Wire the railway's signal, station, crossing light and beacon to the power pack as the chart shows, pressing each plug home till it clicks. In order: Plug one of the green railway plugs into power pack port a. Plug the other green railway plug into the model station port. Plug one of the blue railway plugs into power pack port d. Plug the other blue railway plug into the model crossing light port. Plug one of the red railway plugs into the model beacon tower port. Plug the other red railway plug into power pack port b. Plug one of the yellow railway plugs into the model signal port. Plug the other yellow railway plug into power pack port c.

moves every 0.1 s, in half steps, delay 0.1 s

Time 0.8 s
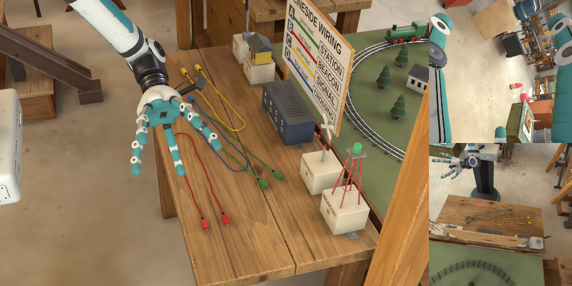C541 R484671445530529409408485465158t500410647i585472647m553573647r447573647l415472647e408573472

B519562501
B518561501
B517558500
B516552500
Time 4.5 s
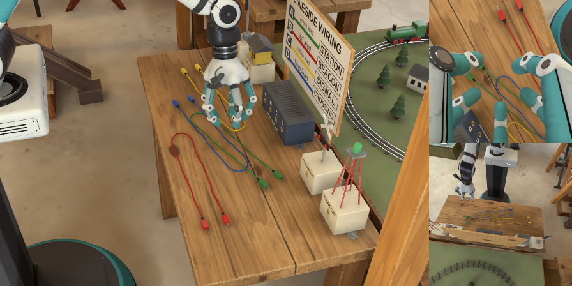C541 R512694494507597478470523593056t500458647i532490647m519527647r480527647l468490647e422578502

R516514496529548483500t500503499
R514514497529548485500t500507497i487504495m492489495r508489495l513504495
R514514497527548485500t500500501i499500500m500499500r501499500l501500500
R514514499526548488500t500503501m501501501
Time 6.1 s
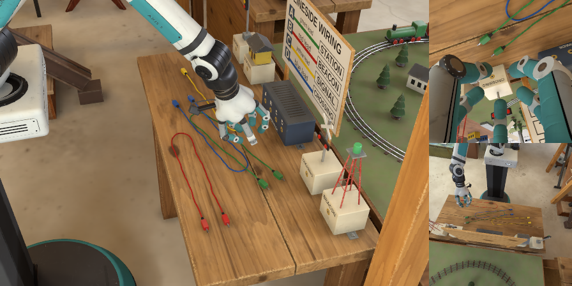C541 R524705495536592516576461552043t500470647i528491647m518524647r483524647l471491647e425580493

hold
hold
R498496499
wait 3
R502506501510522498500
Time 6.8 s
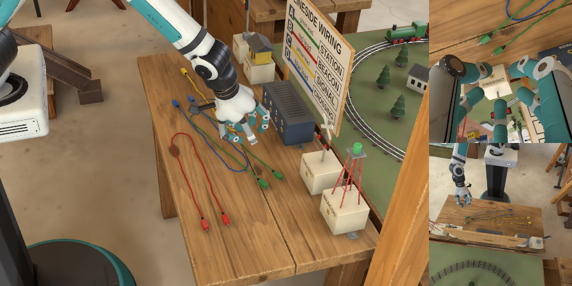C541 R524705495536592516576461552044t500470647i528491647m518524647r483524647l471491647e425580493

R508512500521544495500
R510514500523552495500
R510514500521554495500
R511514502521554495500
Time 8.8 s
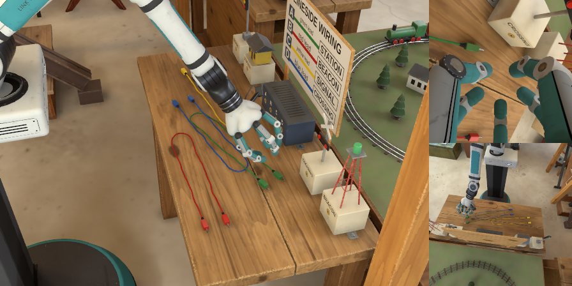C541 R537722496559577476484482403044t500470647i529491647m518524647r483524647l471491647e438592505

R509516502518554488500
R508516500518554488500
R506516501518554488500
R506514501518554488500
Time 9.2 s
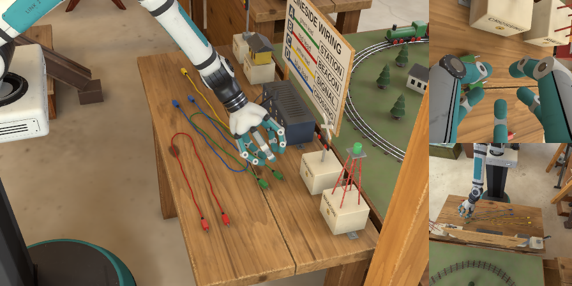C541 R539725496554576465450496414044t500470647i529491647m518524647r483524647l471491647e441597509

R506516501518554488500
R506518501516554488500
R504516499516552488500
R502514500514544489500
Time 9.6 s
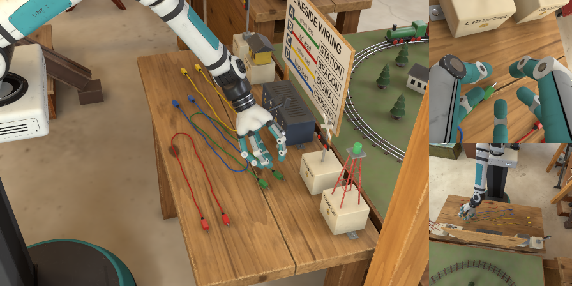C541 R540730496542578453417513446044t500470647i529491647m518524647r483524647l471491647e446605513

R502512500510534491500
R500512500505522497500
R500512500504512499500
hold
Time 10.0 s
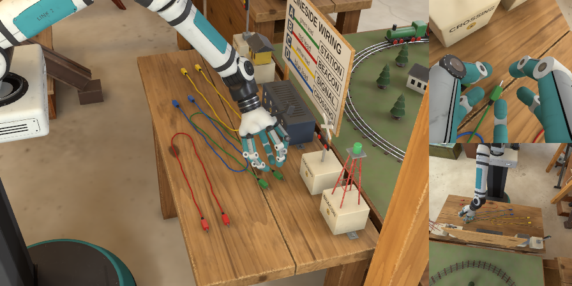C541 R541733496536579450409519464044t500470647i529491647m518524647r483524647l471491647e449609514

hold
hold
hold
R488514491
R478530485500502500500
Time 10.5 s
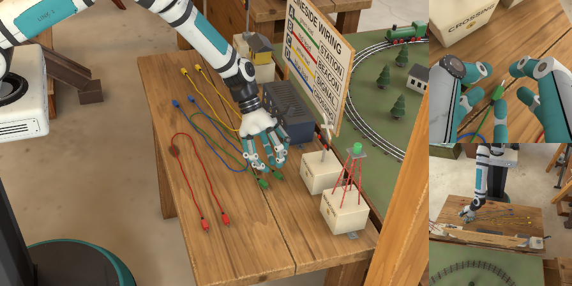C541 R540733496536579450409519464044t500470647i529491647m518524647r483524647l471491647e449610514

R480536484
R485532487500500498500
R488528491
R490524494
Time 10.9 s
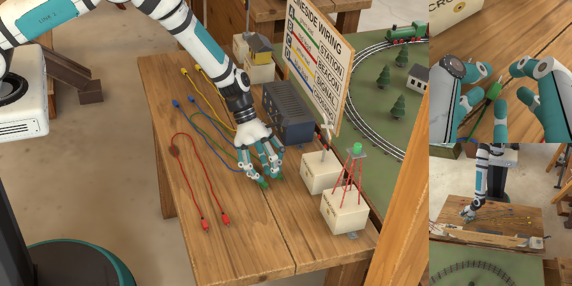C541 R536741493536579450409519465044t500470647i529491647m518524647r483524647l471491647e451613513

R495518497
R498514499t500502500i498500500m499498500r501498500l502500500
R500508498t500503499i495501498m497496498r503496498l504501498
R497508497t500509496i486504494m491488494r507489494l512504495
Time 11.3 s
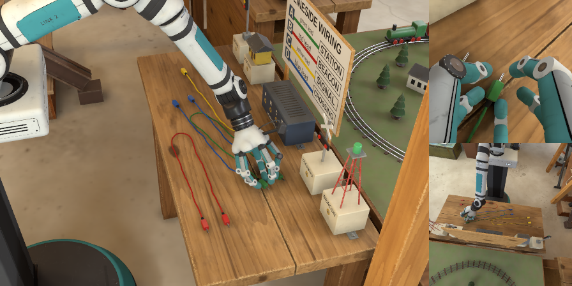C541 R536745493536579450409520465041t500471646i528491647m517524647r485523646l474491646e452615513

R499506496t500518491i475508486m484478486r514479487l523509487
Rt500525485i467511476m479471476r519472477l532512477
Rt500521487i473509479m483477479r516474478l528512478
Rt500513492i483506487m487483484r511477481l523515480
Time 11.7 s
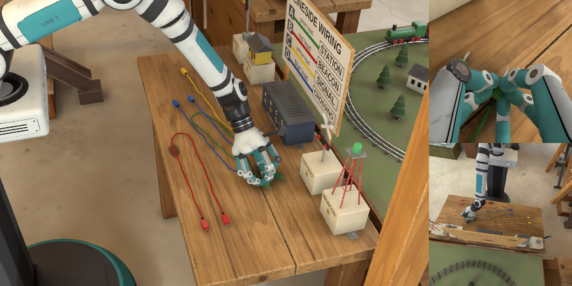C541 R536746492536579450409519464009t500487639i507497636m506508638r496514640l487490640e452616513

Rt500513492i484506489m486482484r511476481l524517480
R498500499t500513492
Ri484506488m486482483r511476480
Ri484506487l524517478
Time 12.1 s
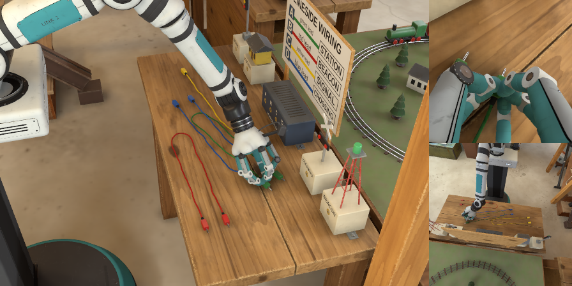C541 R536746492536579450409520464007t500489639i505498636m506508639r497513641l488490641e452616513

R498496500t500513491
R498492499
R500486498
R500480498
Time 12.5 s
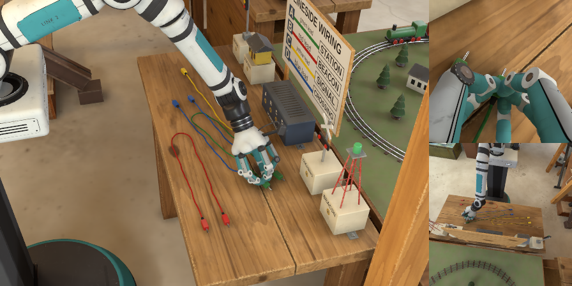C541 R536745492536579450409520464007t500489639i505498636m506508639r497513641l488490641e452615513

R498470499
R498464499
R500462500r511475479l523516479
R498466500m486482482
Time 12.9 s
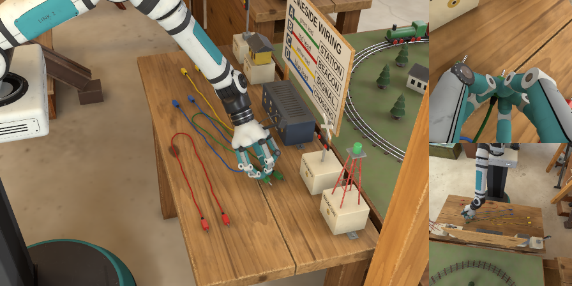C541 R536738492536579450409520464007t500489639i505498636m506508639r497514641l489490641e449610513

R498478499r511475479
hold
R500498498
Rt500488508i514496511m508511508r489505506l488502506
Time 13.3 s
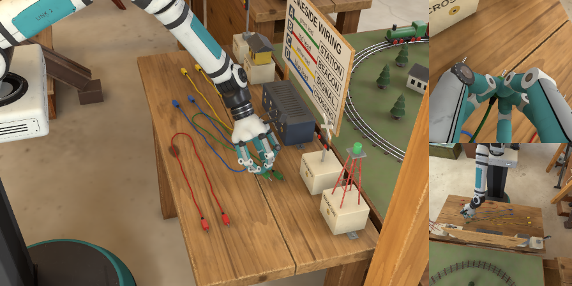C541 R536735492536579450409519464007t500489639i505498636m506507639r498514641l489490641e448608512

R498498499t500491508i512497511
Rt500493506i510498509m507510507
Rt500501501i502500503
Rt500505500i497501501
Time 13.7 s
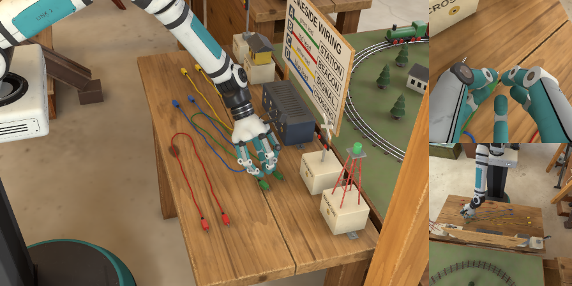C541 R536735492536579450409519464026t500481646i515495646m513517647r487518646l478493646e448608512

Rt500505500i496501500
Rt500504500i495501500
Rt500505500i495502500
Rt500505500i495502500
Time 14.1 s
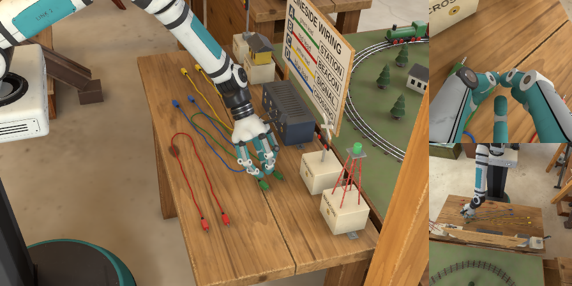C541 R536735492536579450409519464023t500486646i511496647m513518647r487518646l478492646e448608512

Rt500505500i494502501
Rt500505500i493501502
Rt500506500
Rt500506498i492501498m498498499r501499499l501501499
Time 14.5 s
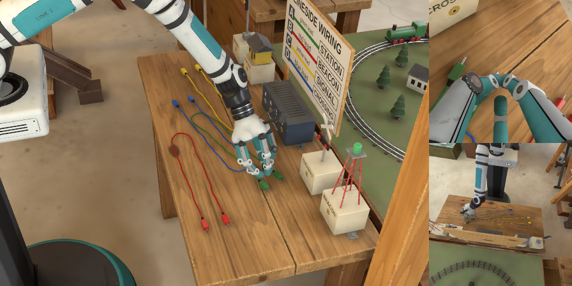C541 R536735492536579450409520464021t500490648i509499651m513518647r487518646l478492646e448608512

Rt500506497i489502495m496495498r503495498l506502498
Rt500505498i496498498m499499500r500499500l501501500
Rm498497500r502497501l503501501
Rt500503499i498497499m498497500l502501501
Rm497496500r502497500l504501500
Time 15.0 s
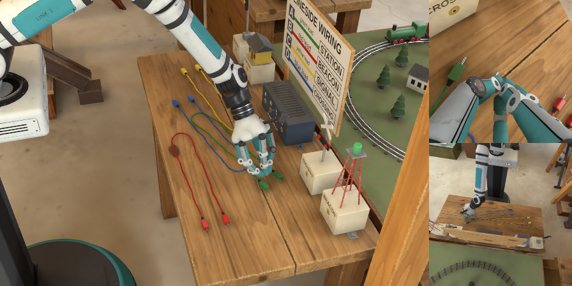C541 R536735492536579450409519464015t500493648i506503649m511516647r488516646l481494646e448608512

Rt500492499i505496499m497496500r503496500l506502500
Rt500486500i508495496m500499499r501499500l501500500
R500496498t500486499i515493499m502502499r498503500l497499500
R502494500500502500500t500488499i518494499m505506499r495507500l492497500
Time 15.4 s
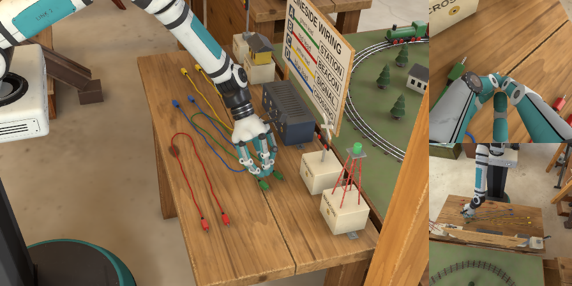C541 R536735492536579450409519464017t500483647i508499647m510514647r490513647l485495647e448608512

R502494500t500490499i517494500m506508500r494509500l490497500
R502496500500502500500t500491499i512495499m506508500r494509500l490497500
R504494499500504500500t500494500
hold
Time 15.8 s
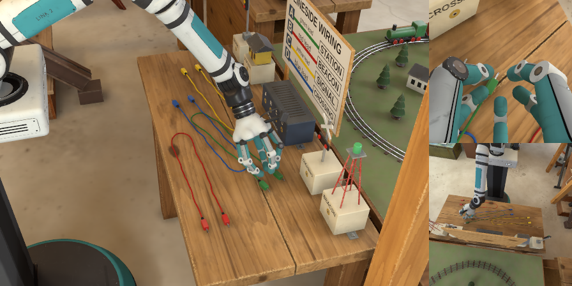C541 R537734492535579449408519466039t500471646i526493646m516522646r484522646l475492646e448608513

R502496500500502500500t500500501i501499500
R504496499500502500500t500501500i500499500
R504496499500502500500
R501498498500502500500
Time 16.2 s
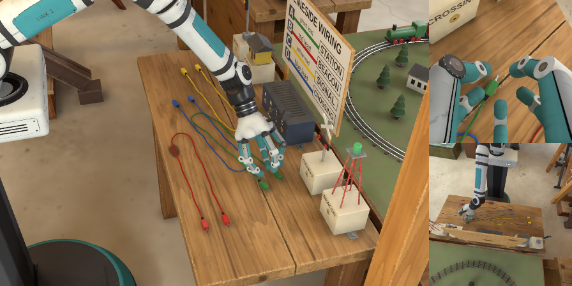C541 R538734493534579449407519468044t500470647i529491646m517524646r483524646l472491646e449609513

R500498498
hold
hold
hold
R495512495500502500500
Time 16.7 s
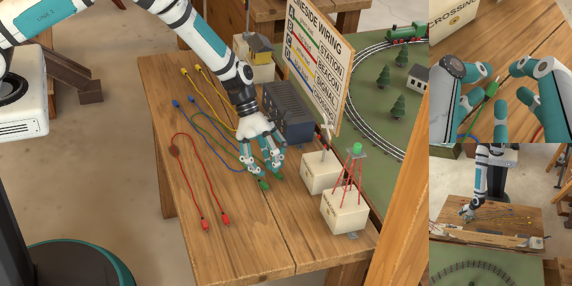C541 R538734493534579448407519468043t500470646i529491646m517524646r483524646l472491646e449609513

R492526492
R492532492
R492528494
R495526495
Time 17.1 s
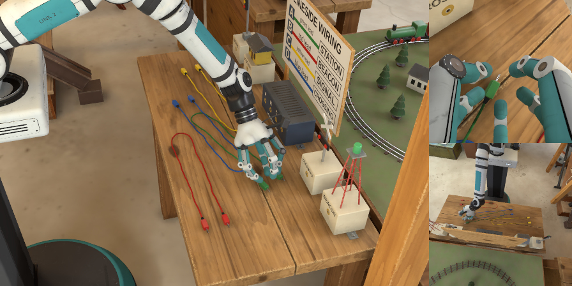C541 R536740491533579448407519469043t500470646i529491646m517524646r483524646l472491646e451613513

R497524497
R498520499
R498514499t500501500i499500500m499499500r501499500l501500500
R498508499t500503499i496501499m498497499r502497499l504501499
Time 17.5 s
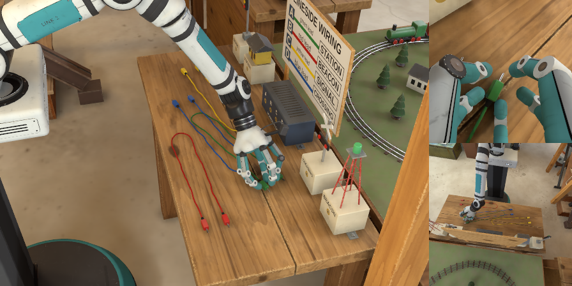C541 R536745491533579448407519469043t500471646i528491646m517524646r484524646l473491646e452616513

R498506499t500511496i485505494m491487494r508488494l514505494
Rt500519491i474509486m484478486r514479487l524509487
Rt500519490i474509484m484478484r515478485l525509485
Rt500492504i510497505m507509505r492506505l489499505
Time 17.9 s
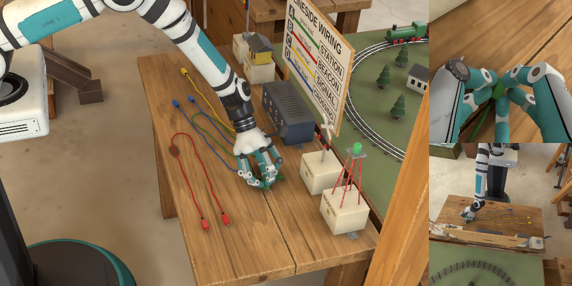C541 R536746491533579448407519469010t500487639i508497637m507509638r495514640l487491641e452617513

Rt500488507i515496510m507511508r490506507l489502506
Rt500494504i507498506m502504504r495499502l498504502
R498500499t500508496i490503495m493491494r507488493l513506493
Rt500499501i503499501m502502501r498501501l498500501
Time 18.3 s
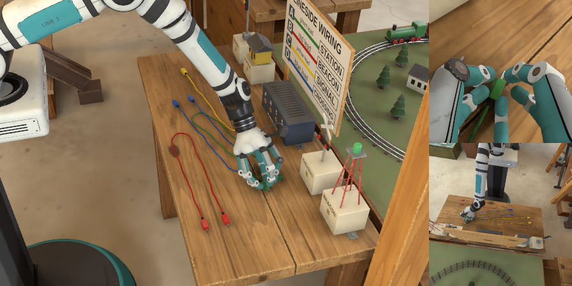C541 R536746491533579448407519469022t500480644i516494644m510514643r490517644l482492644e452617513

Rt500498502i504499503m503503503l494500502
Rt500497502i504499502m503504503r496499501l498503501
Rt500509496i487504493m492490494r507487493l514507493
Rt500519489i474509482m484479483r515477483l526510483
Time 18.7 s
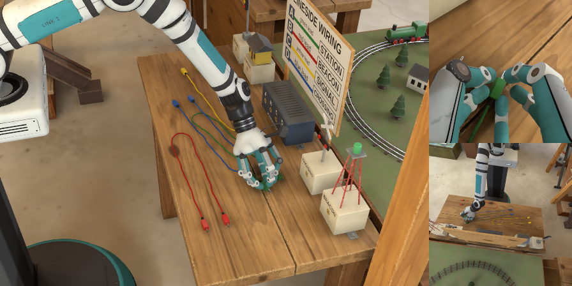C541 R536746491533579448407519469023t500480645i516495644m511514644r490517645l482492645e452617513

Rt500519488i474509481m484478481r516475480l528511480
Rt500510493i486505489m490486488r509480485l519512485
Rt500515489i481507484m485479479r512474477l526517476
hold
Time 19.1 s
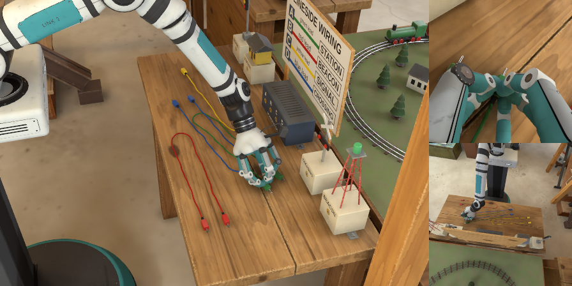C541 R536746491533579448407519469008t500488640i505498637m506508640r496514642l488490642e453617513

hold
R500496498
R500490498
R498484499
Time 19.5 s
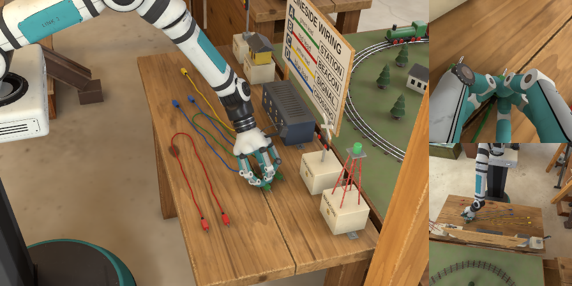C541 R536745491533579448407519469008t500489640i504498637m506508640r496513641l489490642e452616513

R498476499
R498466499
R500460500
R498462499
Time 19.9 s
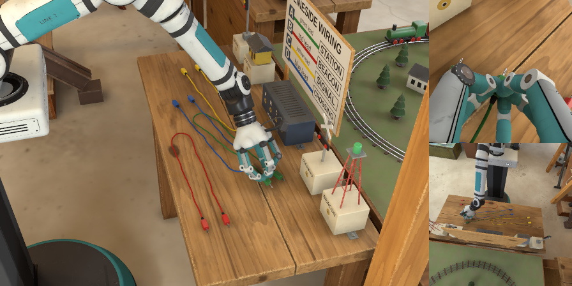C541 R536739491533579448407519469008t500489640i504498637m506508640r496513641l489490642e450611513

R498472499
R500486498500502500500r511474477
hold
hold
